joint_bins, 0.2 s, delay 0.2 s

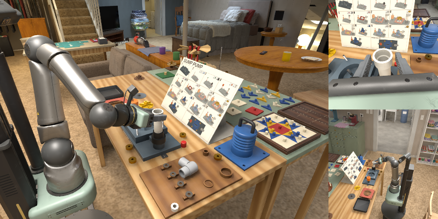R joints 100 -19 37 135 87 76 63, 398 -166 168, 90 25 -35, 26 -97 0, 54. Torso joints 294. Base. Camera 105 -767 542, 42 78 -47, 88 -48 -1

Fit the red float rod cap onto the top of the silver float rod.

139 138 163 90 79 107 189 125 128 128 128 128
